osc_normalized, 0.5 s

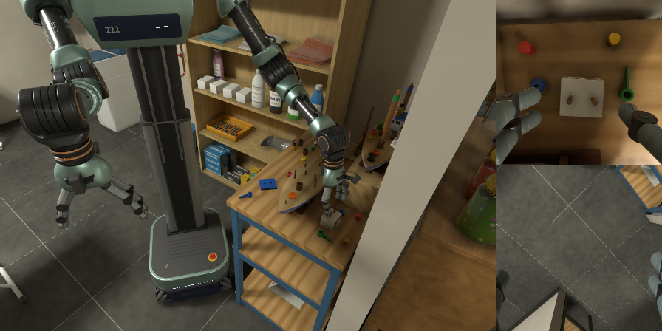R 615 -88 353, 0 0 -100, 0 100 0, 126, tips 0 -75 146, 12 74 147, -12 74 147. L 464 534 97, 17 13 -98, 57 -82 -1, 72, tips 0 45 145, 12 -43 147, -12 -44 147. Base. Camera 1058 108 785, -77 17 -62, 22 98 0

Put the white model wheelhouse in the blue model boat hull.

[0.002, -0.002, -0.001, 0.000, 0.000, 0.000, -1.00, 0.000, 0.000, 0.000, 0.000, 0.000, 0.000, 0.000, 0.000, 0.000, 0.021, -0.006, -0.204, 0.011, 0.007, -0.014, -0.14, 0.000, 0.000, 0.000, 0.000, 0.000, 0.000, 0.000, 0.000, 0.000, 0.000, 0.000, 0.000]
